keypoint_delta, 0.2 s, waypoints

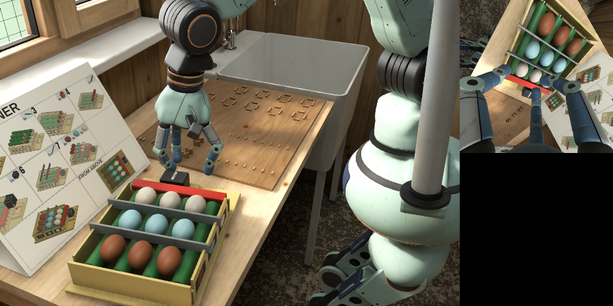R -92 438 647, -13 99 -1, -96 -12 23, 41, tips 0 -55 147, 13 8 147, -14 8 147. Base. Camera 650, 0 55 84, 100 0 0

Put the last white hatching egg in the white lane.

R499485488505501500496500502t500499500i500500500m500500500 B500500500
